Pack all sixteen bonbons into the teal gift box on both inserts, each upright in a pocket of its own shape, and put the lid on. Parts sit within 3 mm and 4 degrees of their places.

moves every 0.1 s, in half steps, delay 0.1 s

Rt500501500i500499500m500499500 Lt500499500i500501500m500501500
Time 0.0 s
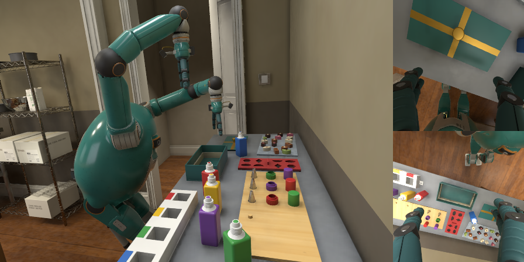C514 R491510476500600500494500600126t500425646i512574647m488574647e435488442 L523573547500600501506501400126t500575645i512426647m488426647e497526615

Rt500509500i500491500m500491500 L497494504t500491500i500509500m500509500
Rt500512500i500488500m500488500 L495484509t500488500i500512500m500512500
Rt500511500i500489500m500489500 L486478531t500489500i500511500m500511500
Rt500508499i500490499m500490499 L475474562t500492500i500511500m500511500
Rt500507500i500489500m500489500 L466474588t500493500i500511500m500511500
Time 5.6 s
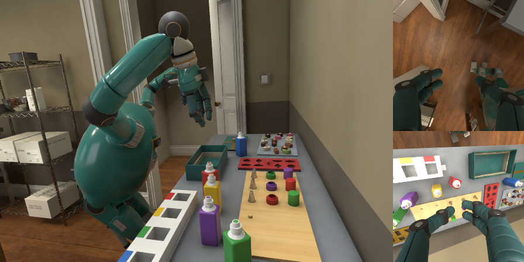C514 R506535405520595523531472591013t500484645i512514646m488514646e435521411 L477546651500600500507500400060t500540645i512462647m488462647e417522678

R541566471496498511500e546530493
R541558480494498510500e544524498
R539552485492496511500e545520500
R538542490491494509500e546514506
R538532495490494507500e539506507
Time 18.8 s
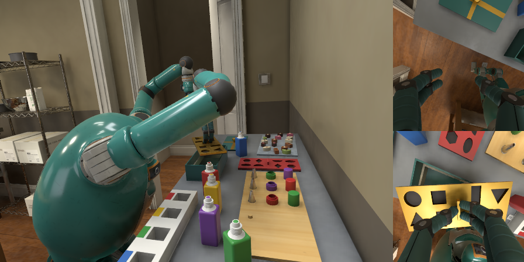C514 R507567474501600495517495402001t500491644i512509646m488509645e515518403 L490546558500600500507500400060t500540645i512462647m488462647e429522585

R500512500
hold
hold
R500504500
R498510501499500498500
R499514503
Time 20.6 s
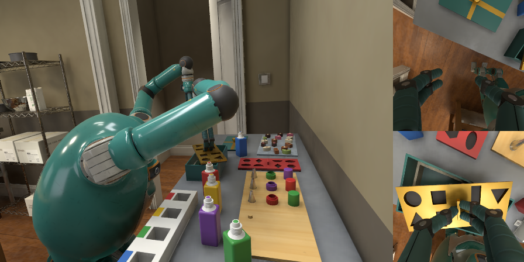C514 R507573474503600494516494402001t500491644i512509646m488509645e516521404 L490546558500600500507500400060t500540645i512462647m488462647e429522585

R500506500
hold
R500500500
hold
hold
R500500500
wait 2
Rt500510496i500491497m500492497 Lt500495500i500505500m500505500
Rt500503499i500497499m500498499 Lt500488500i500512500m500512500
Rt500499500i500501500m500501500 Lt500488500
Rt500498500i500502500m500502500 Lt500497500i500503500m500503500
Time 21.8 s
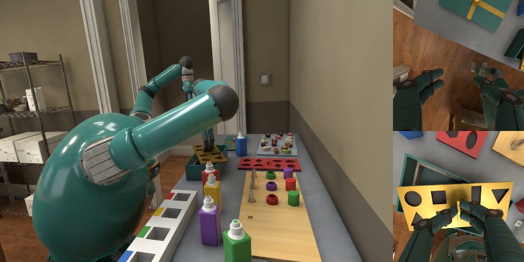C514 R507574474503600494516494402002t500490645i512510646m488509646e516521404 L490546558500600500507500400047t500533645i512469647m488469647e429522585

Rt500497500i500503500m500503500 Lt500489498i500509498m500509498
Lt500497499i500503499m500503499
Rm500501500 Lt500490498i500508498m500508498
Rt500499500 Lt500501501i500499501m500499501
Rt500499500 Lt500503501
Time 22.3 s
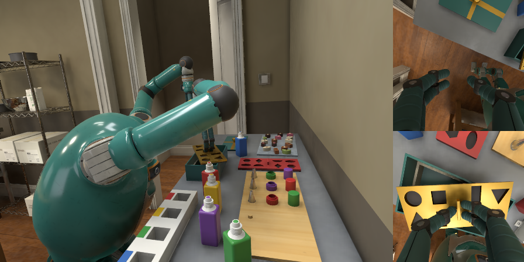C514 R507574474503600494516494402008t500488645i512513646m488512646e516521404 L490546558500600500507500400028t500523644i512477645m488477645e429522585

hold
hold
R500498500
R500496500
R500486500t500499500
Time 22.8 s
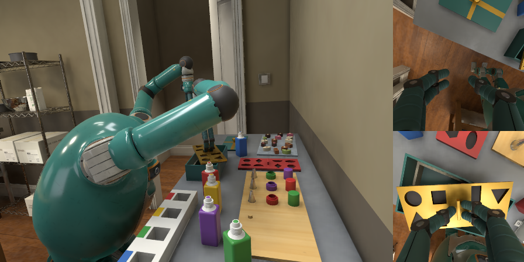C514 R507573474503600494516494402009t500487645i512513646m488512646e516521404 L490546558500600500507500400035t500527645i512475647m488475647e429522585

R500474491t500498500i500501500m500501500
R499464462
R498460432503498501500m500502501
R498466405
R496474388
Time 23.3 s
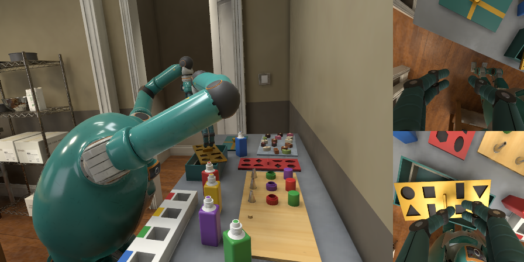C514 R507565461503600496517495402012t500485645i512514646m488514646e515517391 L490546558500600500507500400035t500527645i512475647m488475647e429522585

R495480382
R496482379501500502500e470500381
R497482381e460504379
R495480382e451506386
R495482382e442510391
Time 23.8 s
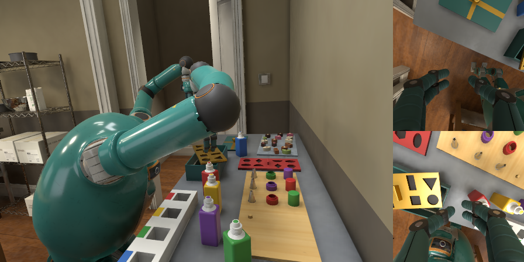C514 R506559429502600497517497402012t500485645i512514646m488514647e507518358 L490546558500600500507500400035t500527645i512475647m488475647e429522585

R495480382501500502500e430512394
R495482382e419512399
R497482381
R497480381501500502500
R495480382
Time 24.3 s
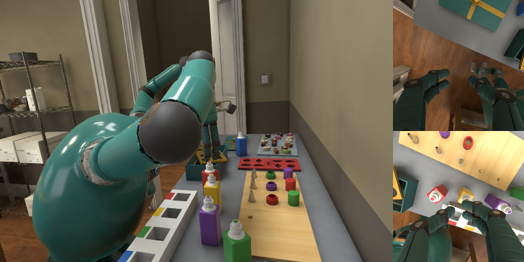C514 R506554397501600499517498402012t500485645i512514646m488514647e484522331 L490546558500600500507500400035t500527645i512475647m488475647e429522585

R496480384
R496480384500500500500
R497482385
R497484394500500500500
R498488423
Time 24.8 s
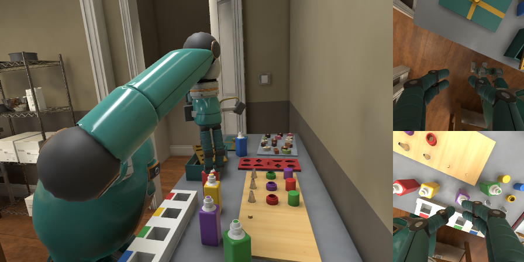C514 R505549366501600500517500401012t500485645i512514646m488514647e458525318 L490546558500600500507500400035t500527645i512475647m488475647e429522585

R499492453
R499494467e473492500
R500494469
R498496470
R499494476500500500500
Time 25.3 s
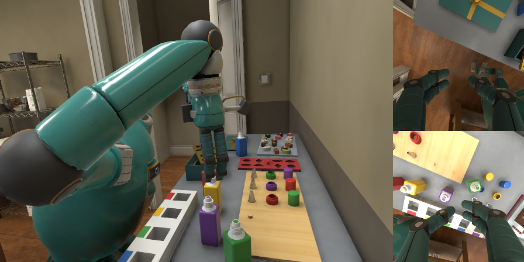C514 R505547355500600500517500401012t500485645i512514646m488514647e451524317 L490546558500600500507500400035t500527645i512475647m488475647e429522585

R499498485
hold
hold
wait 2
L508502503
L519508506497500499500
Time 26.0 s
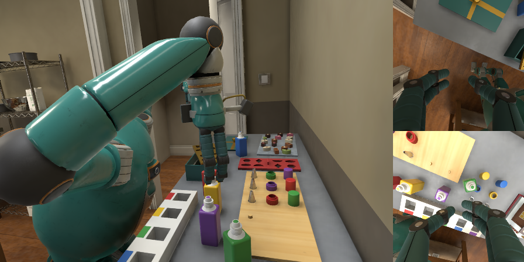C514 R505547353500600500517500401012t500485645i512514646m488514647e449524317 L490546558500600500507500400035t500527645i512475647m488475647e430522585

L531512509495500498500e525514505
L542516513493498499500e533520508
L552520515e540516505
L558524514497500499500
L561524510500500500500
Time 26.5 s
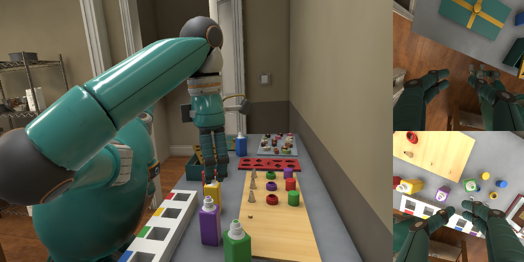C514 R505547353500600500517500401012t500485645i512514646m488514647e449524317 L501550561500600496507495400035t500527645i512475647m488475647e439526586

L560520508503500501500e550506493
L555516507504502500500e543498492
L549510505506502499500e538494490
L538510504506500499500e530494492
L523506502504500500500
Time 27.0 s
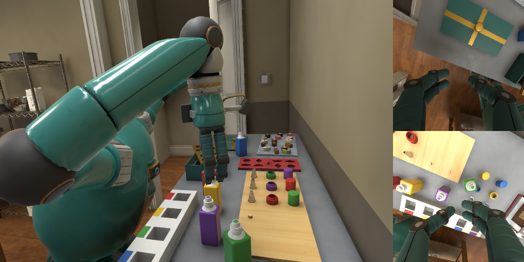C514 R505547353500600500517500401012t500485645i512514646m488514647e450524317 L515555564500600498507498400035t500527645i512475647m488475647e450526585

L510504502
R500500500 L503502501
hold
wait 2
B500501499
B500503496
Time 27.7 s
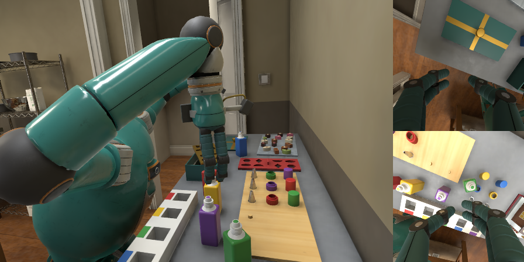C514 R505547353500600500517500401012t500485645i512514646m488514647e449524317 L517556564500600500506500400035t500527645i512475647m488475647e452526585

B499506491
B499510486
B498514481
B498517477
B498520473
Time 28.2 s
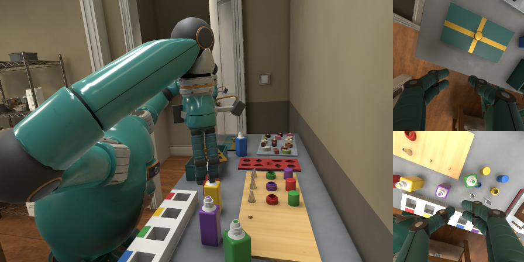C514 R498547354500600500511500401012t500485645i512514646m488514647e441524322 L523556564500600500501500400035t500527645i512475647m488475647e458526588

B498524469
B498526465
B497528462
B497531458
B497533456
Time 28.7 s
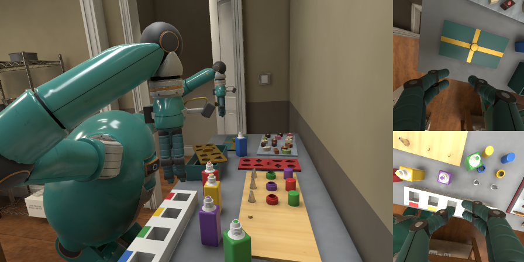C514 R484547357500600500499500400012t500485645i512514646m488514647e421524334 L534556563500600500489500401035t500527645i512475647m488475647e475526596

B497534453
B497536451
B498538449
B498538449
B497539447
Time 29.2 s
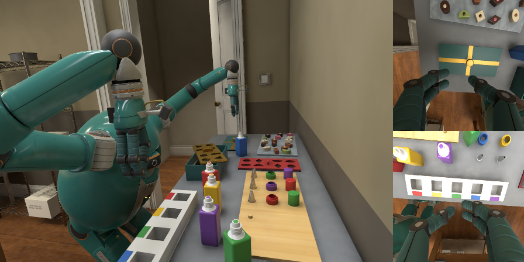C514 R464547366500600500481500402012t500485645i512514646m488514647e398524354 L550555559500600500471500404035t500527645i512475647m488475647e499526602

B497539447
B497539447
B497539447
B497539448
B497537449
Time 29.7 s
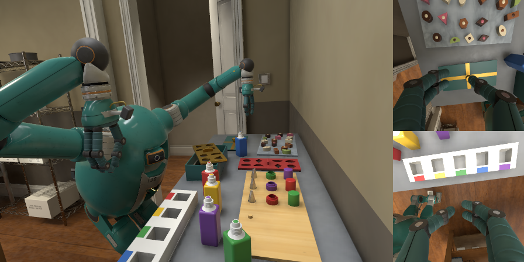C514 R445547379500600500462500408012t500485645i512514646m488514647e377524381 L568556550500600500452500412035t500527645i512475647m488475647e526526603

B497535452
B497534454
B497532457
B497530459
B498528462
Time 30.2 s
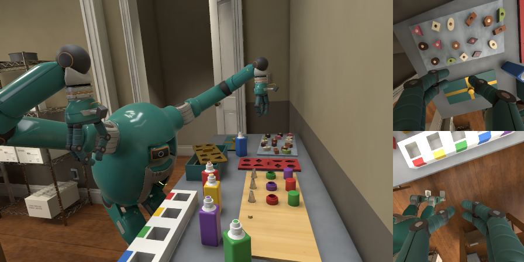C514 R430547393500600500446500416012t500485645i512514646m488514647e364524407 L581556541499600500438500422035t500527645i512475647m488475647e548526600

B498525466
B498522470
B498519474
B498516478
B498513483
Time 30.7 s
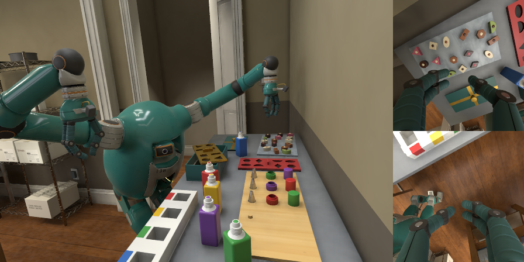C514 R421547404500600499437500423012t500485645i512514646m488514647e358524424 L589556533499600500429500430035t500527645i512475647m488475647e562526596

B499509488
B500505493
hold
hold
hold
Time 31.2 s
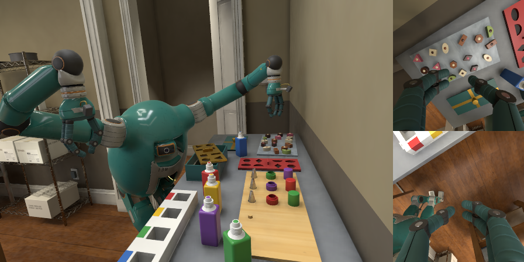C514 R419547407500600500434500425012t500485645i512514646m488514647e357524428 L591556531499600500427500432035t500527645i512475647m488475647e565526595

hold
hold
hold
hold
L505506502500490500500t500499500i500502500m500502500
L512514507500474500500t500495499i500504499m500504499
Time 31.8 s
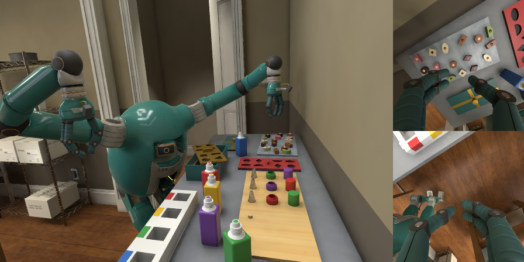C514 R419547407500600500434500425012t500485645i512514646m488514647e357524428 L591556531500600500429500430034t500527645i512475647m488475647e565526595

L524528513500452500500t500499500i500501500m500501500
L536540518500430500500t500496499i500504499m500504499
L546552522500412500500t500501501i500499500m500499500
L552558524500402500500
L554560524500400500500
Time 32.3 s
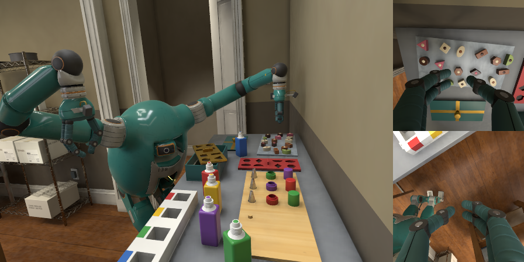C514 R419547407500600500434500425012t500485645i512514646m488514647e357524428 L601568536500600500489500401030t500524645i512477646m488477646e564528598

L554560524500402500500
L550554520500416500500
L540542514499434498500
L527528509499454498500
L516518505500472500500
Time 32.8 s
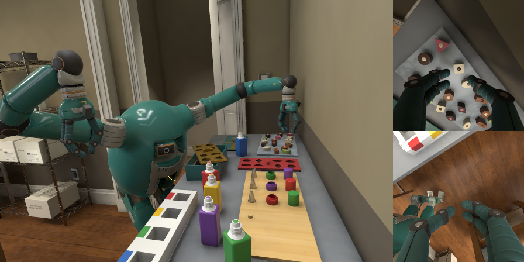C514 R419547407500600500434500425012t500485645i512514646m488514647e357524428 L613580541500600500556500417031t500525646i512477646m488477646e565530598

L505508502500488500500
L502502499
hold
hold
L500504500
L498510501
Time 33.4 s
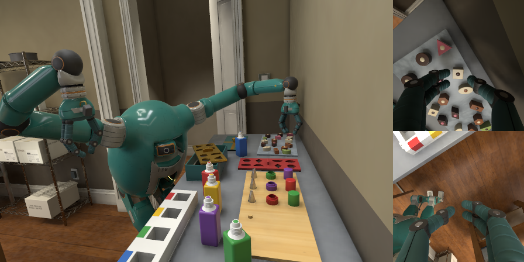C514 R419547407500600500434500425012t500485645i512514646m488514647e357524428 L614582541500600500560500420031t500525646i512477646m488477646e565531598

L498518501
L497524499
L497524499500502500500
L498520501
L498514501
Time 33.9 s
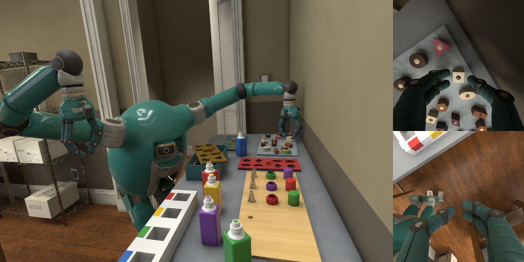C514 R419547407500600500434500425012t500485645i512514646m488514647e357524428 L613587541500600500559500419031t500525646i512477646m488477646e565531599

L498510501
hold
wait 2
Lt500495500i500504500m500504500
hold
L500500500500498500500t500495500i500504500
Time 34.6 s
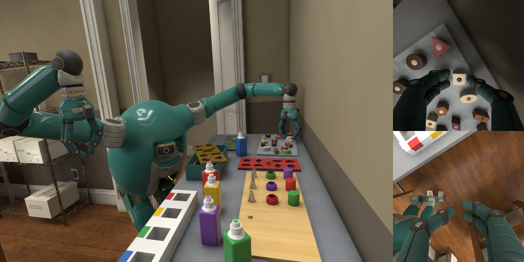C514 R419547407500600500434500425012t500485645i512514646m488514647e357524428 L613589541500600500559500420024t500521646i512480646m488480646e565531599

Lt500496500i500504500m500504500
L501502497500498500500t500498499i500501500m500501500
L501500497t500495498i500503499m500503499
L500488500500498500500
L500470500t500494498i500504499m500504499
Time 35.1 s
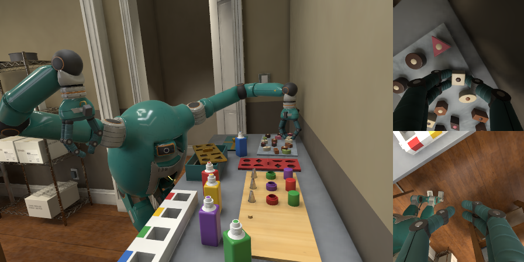C514 R419547407500600500434500425012t500485645i512514646m488514647e357524428 L613588541500600500561500421022t500519645i512481646m488481646e565531599

L500442500t500495499
L497416499500502500500
L487396495500508500500e503480483
L471390486500516500500
L441412467502534499500
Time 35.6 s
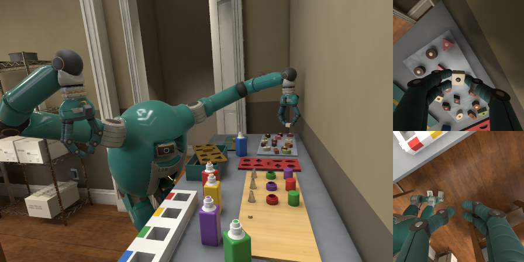C514 R419547407500600500434499425012t500485645i512514646m488514647e357524428 L610565540500600499556499417021t500519645i512481646m488481646e565528596

L413444454503550501500
L397474444501560502500
L390492440500564500500
L388500439500564500500
L388502439501564502500
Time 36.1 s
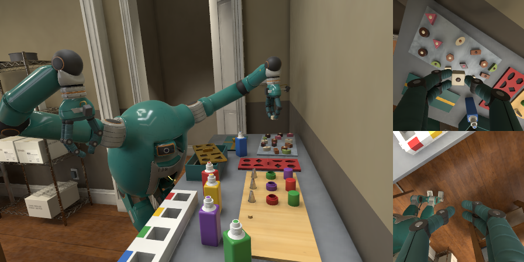C514 R419547407500600500434499425012t500485645i512514646m488514647e357524428 L583557525501600500505500400021t500519645i512481646m488481646e567526592

L388502439501564502500e511488459
L388500439499566503500e511484450
L387500438499566503500
L388502439499564503500
L388502439498564501500
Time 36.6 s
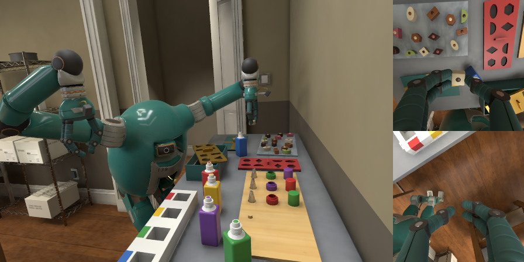C514 R419547407500600500434499425012t500485645i512514646m488514647e357523428 L553557508500600500447500415021t500519645i512481646m488481646e570523576

L388500439500564500500e503484403
L388500439500564500500e494482394
L390500440501564502500e487484393
L391504442501564502500
L397510444498560501500
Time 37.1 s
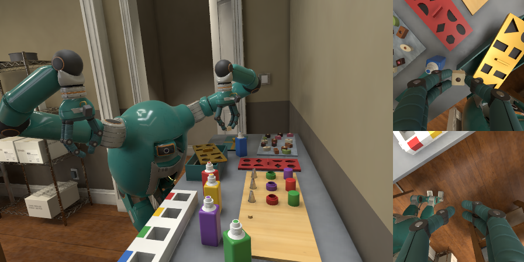C514 R419547407500600500434499425012t500485645i512514646m488514647e357524428 L524557491501600501408501461021t500519645i512481646m488481646e568518546

L422526458498544501500
L451540473499528503500
L478540486499514503500
L494530496
hold
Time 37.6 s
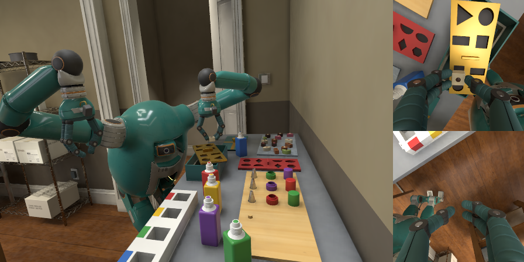C514 R419547407500600500434499425012t500485645i512514646m488514647e357524428 L511566484500600500401500484021t500519645i512481646m488481646e566522533

L501504502
hold
hold
L498512501
L496522502
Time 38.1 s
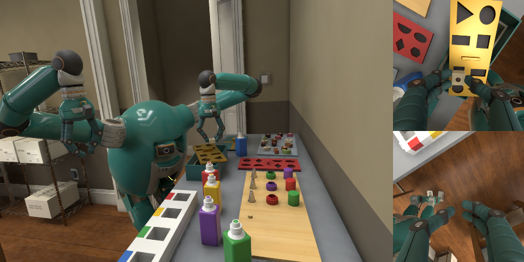C514 R419547407500600500434500425012t500485645i512514646m488514647e357524428 L511567484500600500401500484021t500519645i512481646m488481646e566523533

L498522501500502500500
L500518500e500502500
L500516500
L500512500
L502510499
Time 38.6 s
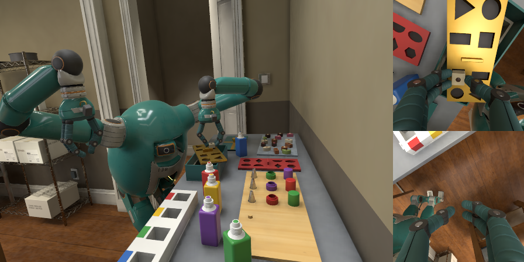C514 R419547407500600500434500425012t500485645i512514646m488514647e357524428 L511572484500600500401500485021t500519645i512481646m488481646e567524533

L502506499
L500504500
hold
L500502500
hold
hold
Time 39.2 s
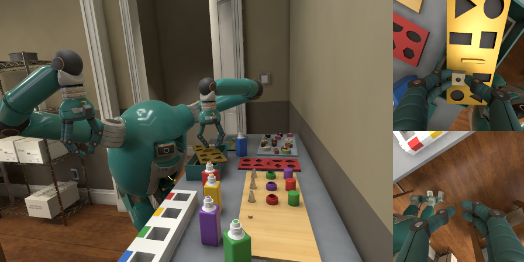C514 R419547407500600500434500425012t500485645i512514646m488514647e357524428 L511573484500600500401500485021t500519645i512481646m488481646e567525533

hold
Lt500498499i500502499m500502499
Lt500499500i500501500m500501500
Lt500502500i500498500m500498500
Lt500503500i500497500m500497500
Lt500504500i500496500m500496500
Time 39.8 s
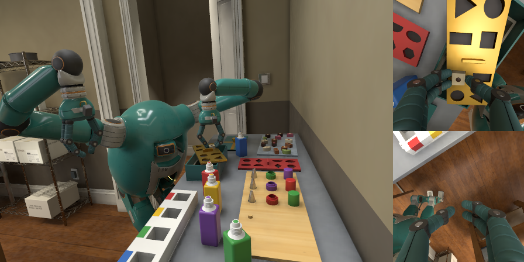C514 R419547407500600500434500425012t500485645i512514646m488514647e357524428 L511573484500600500401500485025t500521646i512479646m488479646e567525533

Lt500504500
hold
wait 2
L500498500
L500490500
L500478500
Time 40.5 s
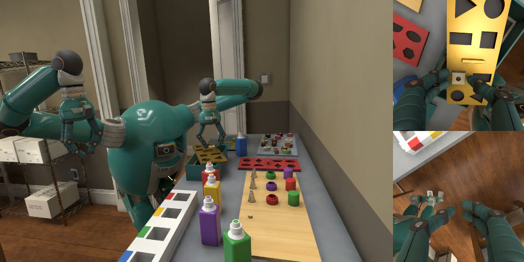C514 R419547407500600500434500425012t500485645i512514646m488514647e357524428 L511573484500600500401500485031t500525646i512476647m488476646e567525533

L508460503
L524438508500498500500
L555440517502496499500
L592460528500496500500
L616482536500494500500e527508596
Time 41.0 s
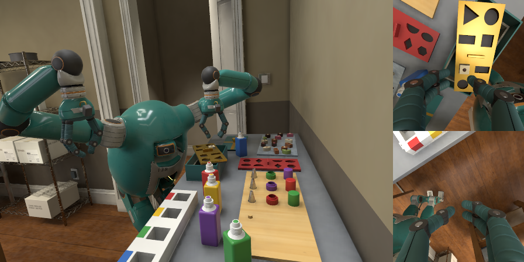C514 R419547407500600500434500425012t500485645i512514646m488514647e357524428 L522560488500600500401500483032t500525646i512476647m488476646e569522543

L624494539
L621498538501494497500
L621500538501494497500
L621500538500494500500
L623502537500494500500
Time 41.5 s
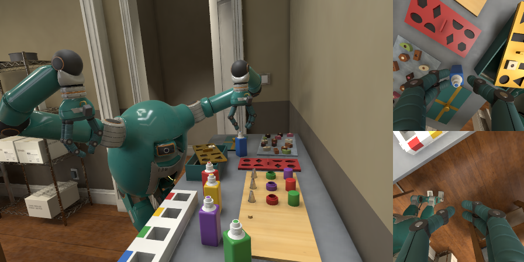C514 R419547407500600500434500425012t500485645i512514646m488514647e357523428 L552559498500600500402500478032t500525646i512476647m488476646e573527567

L621500538501494497500e497506553
L621500538501494497500e494500543
L621502536499494498500
L621508536499494498500
L610528533
